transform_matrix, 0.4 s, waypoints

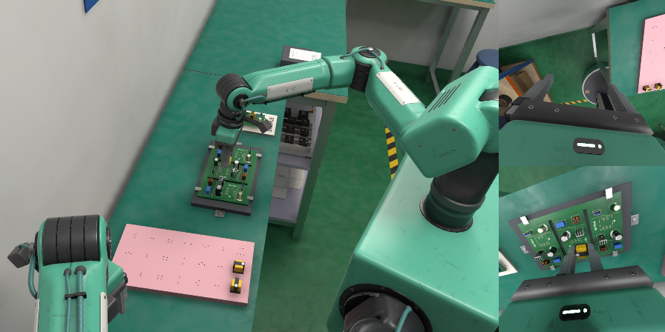R 572 -247 76, 0 0 -100, -28 96 1, 24. L 440 375 223, 0 0 -100, 0 -100 0, 110. Camera 109 632 915, 31 -69 -65, -86 -49 11
right matrix: -0.959 -0.282 -0.005 0.572 -0.282 0.959 0.004 -0.247 0.004 0.005 -1.000 0.076; gripper: 0.024
left matrix: 1.000 0.001 -0.002 0.440 0.001 -1.000 0.000 0.375 -0.002 0.000 -1.000 0.223; gripper: 0.110

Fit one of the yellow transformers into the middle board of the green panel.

right matrix: -0.927 -0.374 -0.002 0.584 -0.374 0.927 0.003 -0.260 0.001 0.003 -1.000 0.057; gripper: 0.000
left matrix: 1.000 0.001 -0.001 0.440 0.001 -1.000 0.000 0.375 -0.001 0.000 -1.000 0.223
